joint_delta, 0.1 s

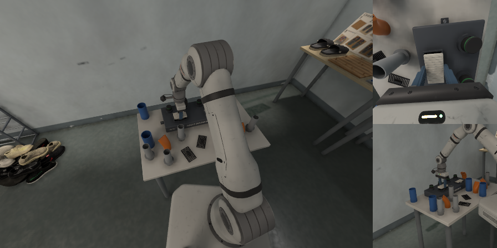R joints -24 43 95 0 42 -86, 587 232 95, 0 0 -100, 94 33 0, 43. Torso joints 448. Base. Camera -1 155 753, 62 4 -79, 6 -100 0

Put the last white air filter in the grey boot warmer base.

R500502500500498501490 B500500500
